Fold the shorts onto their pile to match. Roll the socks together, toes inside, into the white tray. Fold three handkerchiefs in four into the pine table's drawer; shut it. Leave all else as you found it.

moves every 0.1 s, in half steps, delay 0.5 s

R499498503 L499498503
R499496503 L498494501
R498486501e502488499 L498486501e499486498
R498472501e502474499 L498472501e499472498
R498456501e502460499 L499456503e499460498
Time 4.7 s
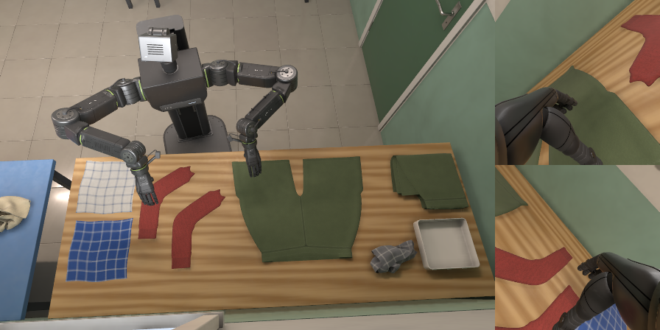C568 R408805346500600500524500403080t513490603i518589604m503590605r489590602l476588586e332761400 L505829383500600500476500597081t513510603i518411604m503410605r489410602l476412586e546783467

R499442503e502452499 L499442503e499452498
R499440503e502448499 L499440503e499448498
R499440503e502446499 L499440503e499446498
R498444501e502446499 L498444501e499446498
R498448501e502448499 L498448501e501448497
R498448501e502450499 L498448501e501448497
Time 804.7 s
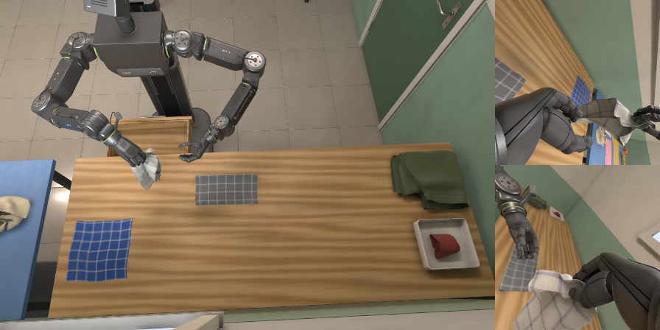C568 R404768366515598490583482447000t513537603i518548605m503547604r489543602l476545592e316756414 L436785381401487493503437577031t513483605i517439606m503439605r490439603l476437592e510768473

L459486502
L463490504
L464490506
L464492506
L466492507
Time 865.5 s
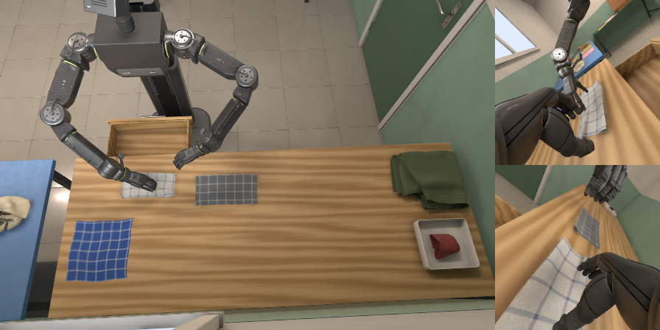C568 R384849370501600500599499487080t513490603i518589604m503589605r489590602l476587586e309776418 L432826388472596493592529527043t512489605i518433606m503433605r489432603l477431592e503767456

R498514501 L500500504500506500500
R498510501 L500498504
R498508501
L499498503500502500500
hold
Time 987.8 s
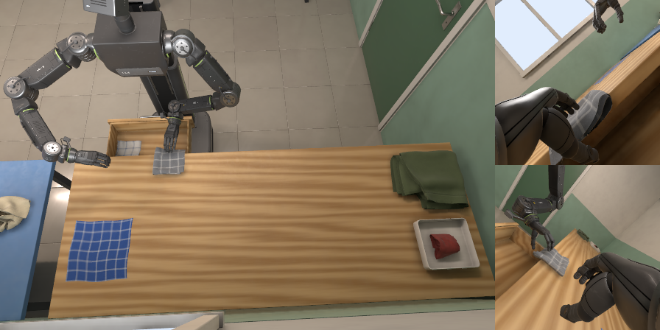C568 R341825388535594500594465500044t513511605i518568606m503568605r489568602l477569592e269773447 L405858420491576436510565576066t512500605i518421605m503421605r489421603l477420590e483814469

L504500469494494501500e489510505
L503498470496494500500e489510505
L503496475496496500500e490510506
L503494482496496500500e492508510
L502492492493498500500i500501500r500501500e494508513
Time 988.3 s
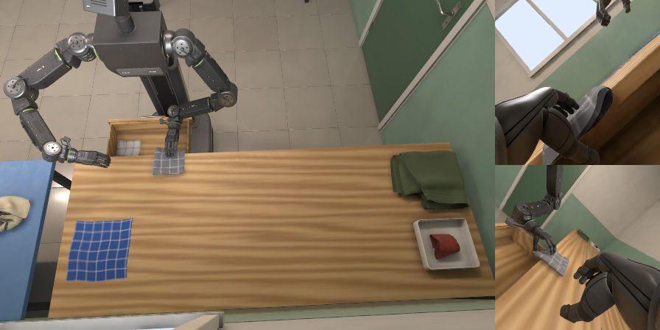C568 R341825388535594500594465500044t513511605i518568606m503568605r489568602l477569592e269773447 L406861415495571430505570571068t512501605i518421605m503421605r489420603l477420590e479818472

L502488499493498500500t500499500i500501500e495508515
L502484503491500501500m500501500e499506517
L501484506491500501500t501496501i500503501r500506500l500504502e499506517
L501484506491500501500t500499500i500501500r500501500l500501500e498506520
L500486512491498501500t500497500i500502500r500505500l500504501e496508521
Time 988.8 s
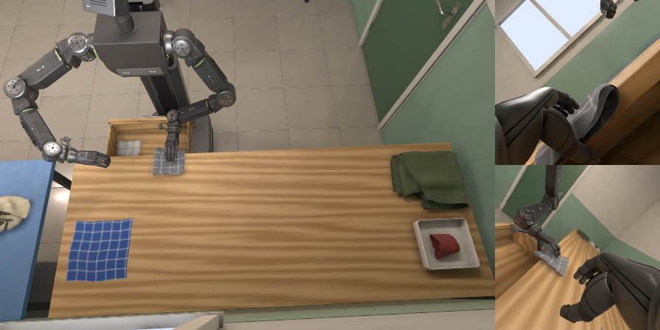C568 R341825388535594500594465500044t513511605i518568606m503568605r489568602l477569592e269773447 L406860408497568427502573568068t512501605i518421605m503421605r489420603l477420590e477820474

L501486513491498501500t500493500i500504500m500502500l500502501e495508522
L499488514491498501500t500501500i500499500m500500499r500500499l500499500e496508524
L501486513493498500500t500497500i500502500m500502500r500503500l500503501e496508524
L501486513493498500500t500502500i500499500r500498500l500499500e498508523
L502486511t500496500i500502500r500503500l500503500e498506520
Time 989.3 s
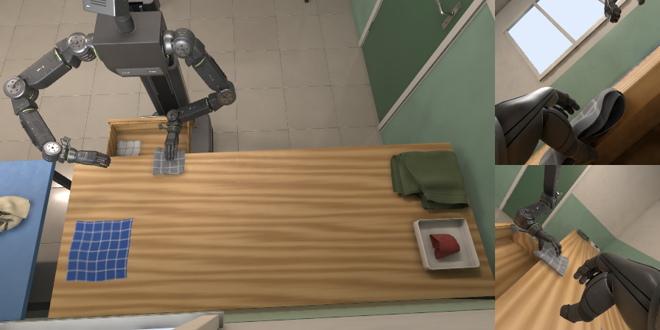C568 R341825388535594500594465500044t513511605i518568606m503568605r489568602l477569592e269773447 L407858408498564424502576564064t513499605i518423606m503421605r489424603l477423591e477821477

L501486509t500501500i500501500m500502500r500498500l500498499e498504520
L501486506t500498500m500501500r500503500l500503500e498502520
L500486504498500501500t500494500i500504500m500503500r500503500e497502518
L501488502t500501500i500500499m500501500r500501500l500500501e498504515
Lt500496500i500503500m500502500r500503500l500502500
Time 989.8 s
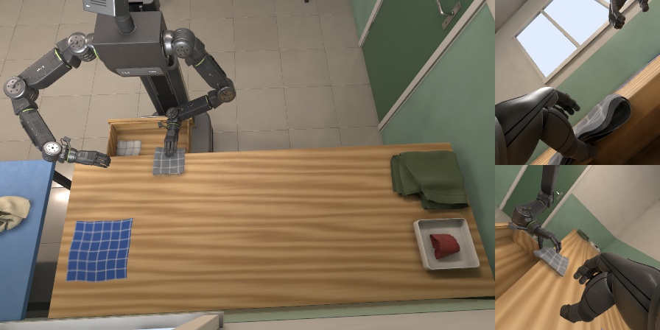C568 R341825388535594500594465500044t513511605i518568606m503568605r489568602l477569592e269773447 L406855411499560420501580560059t513496605i518425606m503423605r489426602l477425592e476823482

Lt500503499i500498500m499500500r500497500l501499500
L501498502m499500500
Lm500499500
Lm501500500
hold
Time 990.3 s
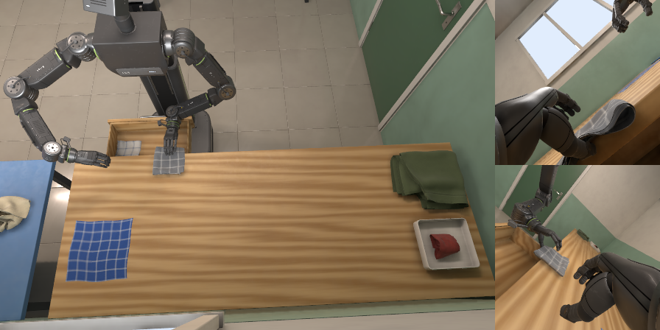C568 R341825388535594500594465500044t513511605i518568606m503568605r489568602l477569592e269773446 L406852412499559419501581559053t513492605i518428605m503426605r489428602l477427592e476823486

L501498502502500499500t500496500i500501500r500504500l499503500
L502498499504500500500t500491500i500504500m500502500r500505500l499504500e498502508
L501498494507500500500t500497500m500504500r500503500l499501500e498502508
L501498494510500501500t500495500m500502500r500504500l500502500
L501496494512500500500t500499500m500502500r500502500l500501500
L501498497512500500500t500499500r500504500l500503500
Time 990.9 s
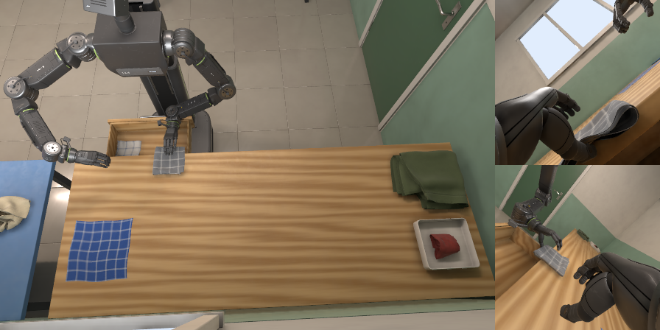C568 R341825388535594500594465500044t513511605i518568606m503568605r489568602l477569592e269773447 L406852412499559419501581559057t512495604i518426605m504426605r489426602l478426592e476824487

L502498499509500499500t500495500i500503500m500502500r500504500l500503500
L500500500509500499500t500498500i500502500r500502500
L501500502509500499500t500496500i500505500m500505500r500504500l500504500
L501502502509500499500i500505500m500505500
L501500502507500500500t500496500i500505500m500505500r500505500l500505500
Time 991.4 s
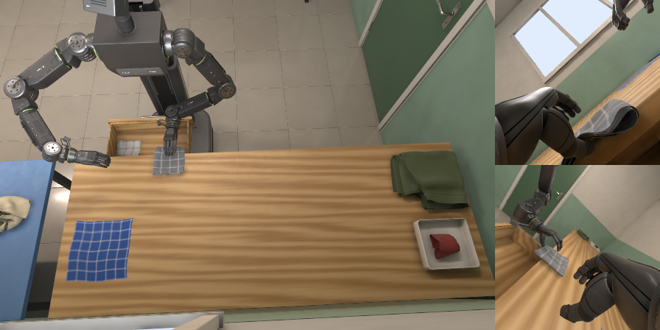C568 R341825388535594500594465500044t513511605i518568606m503568605r489568602l477569592e269773447 L406852411499563423501577563047t513489604i518430605m504429605r489431602l477430592e476824488

L501502502506500501500i500505500m500505500
L502502503506500501500t500497500i500505500m500505500r500505500l500505500
Lt500497500i500505500m500505500
L503502505t500497500i500505500m500505500r500505500l500505500
L501504506502500499500t500496500i500505500m500505500l500503500
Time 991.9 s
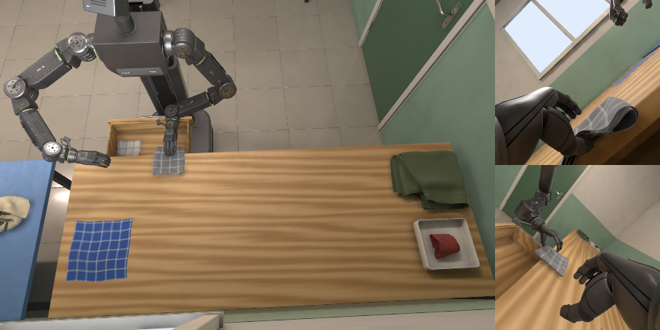C568 R341825388535594500594465500044t513511605i518568606m503568605r489568602l477569592e269773447 L406852411499569428501572569038t513485604i517435605m504434605r489437602l477435592e476824487

L501504506t500496500i500506500m500505500r500504500l500504500
L500504507503500501500t500496500i500504500m500505500r500503500
L501504506503500501500t500496500i500505500m500505500r500504500l500505500
L501504506t500496500m500505500
L501504506t500496500i500505500m500505500r500505500l500505500
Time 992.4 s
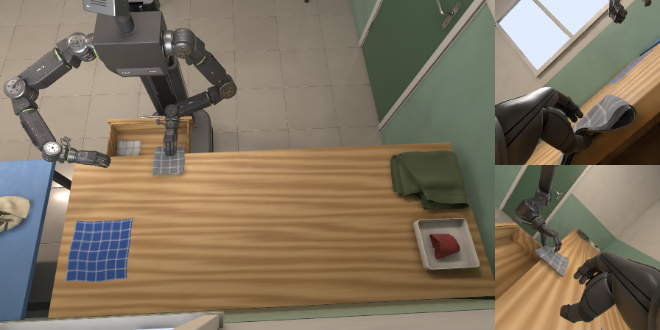C568 R341825388535594500594465500044t513511605i518568606m503568605r489568602l477569592e269773447 L407853411499571430501570571028t513481604i517442605m504440605r489442602l477441592e476823488

L500504507t500496500m500504500
L500504507502500499500t500496500i500506500m500505500r500506500l501505500
Lt500496500i500506500m500505500r500506500l501505500
L502502503t500495500i500506500m500505500r500506500l500505500
L502500503t500495500i500507499m500506500r500506500l500505500
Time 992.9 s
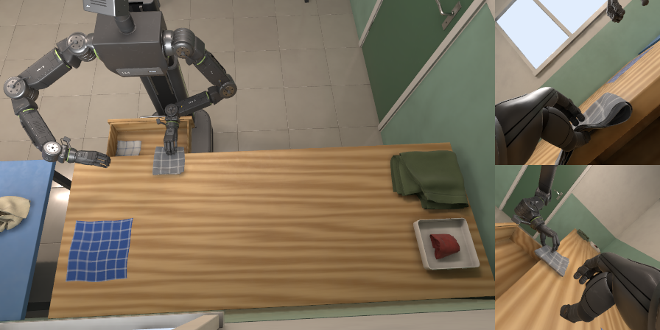C568 R341825388535594500594465500044t513511605i518568606m503568605r489568602l477569592e269773447 L407854412499572431501569572015t513476604i517449606m504448605r489448602l476447592e477823488

Lt500495500i500506498m500506500r500506500l500505500
Lt500493499i500506498m500506499l500505500
Lm500502498
Lt501486495i499508497m500504497
Lt501480493i498511496m500505497
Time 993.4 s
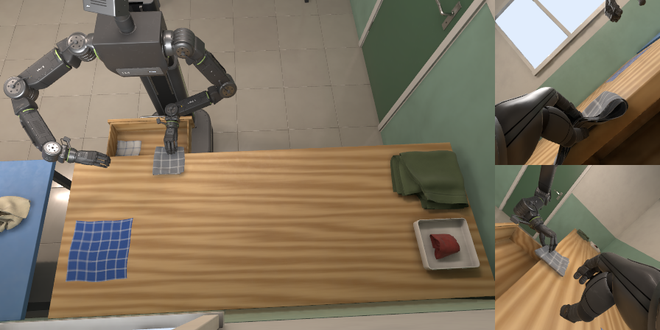C568 R341825388535594500594465500044t513511605i518568606m503568605r489568602l477569592e269773447 L406854413499573432501568573003t513470605i518456606m504455606r489456603l477453592e476824489

Lt501480492i498512495m500506497
hold
hold
hold
hold
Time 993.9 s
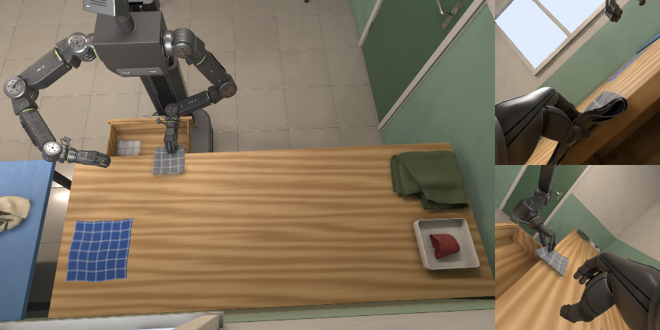C568 R341825388535594500594465500044t513511605i518568606m503568605r489568602l477569592e269773447 L407854413499573432501568573001t513471606i518457606m504458606r489460603l476460592e477824489

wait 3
L497504518506498501500
L494510536513496502500e492506529
L492528556523494500500e484510547
L492546564533494501500e477512561
L495566564540494501500e474512561
L496580559543496502500e477510547
L499584555545496500500e482508528
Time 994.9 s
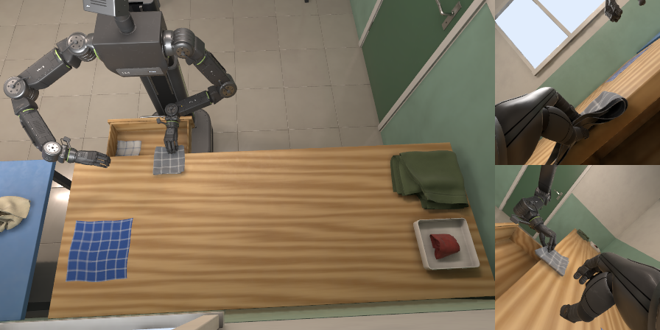C568 R341825388535594500594465500044t513511605i518568606m503568605r489568602l477569592e269773447 L406855414499574433501567574001t512472606i517459605m503458606r489460603l477460592e476824490

L498584550545498500500
L499572548545498500500
L500558545543500502500
L500540542539500502500
L500528535532500502500
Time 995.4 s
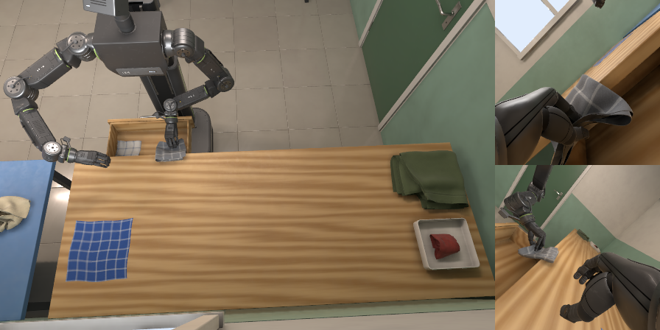C568 R341825388535594500594465500044t513511605i518568606m503568605r489568602l477569592e269773446 L405865426501587451497549587000t512472606i517459605m503458606r489460603l477460592e472826500

L500516523522500501500
hold
L500500504
hold
hold
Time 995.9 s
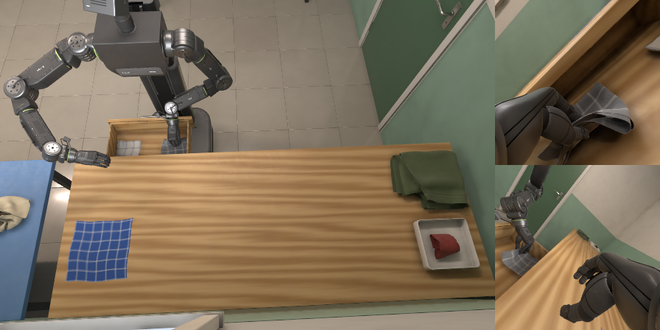C568 R341825388535594500594465500044t513511605i518568606m503568605r489568602l477569592e269773446 L404881437501598480496520598000t512472606i517459605m503458606r489460603l477460592e470827502

hold
hold
L502500499
hold
hold
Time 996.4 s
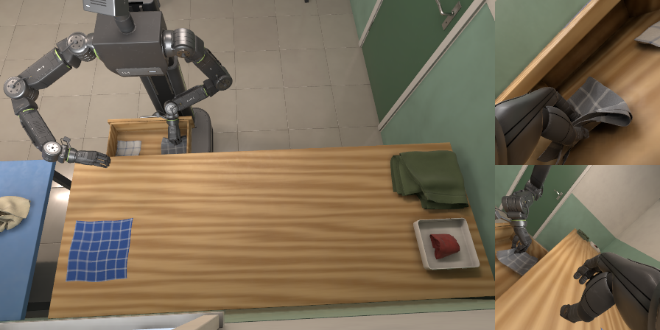C568 R341825388535594500594465500044t513511605i518568606m503568605r489568602l477569592e269773446 L404883440500599490496510599000t512472606i517459605m503458606r489460603l477460592e470827502

hold
Lt502479493
Lt502483494i500506497m501502498r500499499l500498500
Lt501492497i501497500m500497499r500494500l500495500
Lt500497499i501492501m500494500r500492499l500493500
Lt500498499i500490501m500494500r501493499l500492500
Li500490500m500495500r501495499l500495500
Lm500498500r500498500l500496500
Li500500499
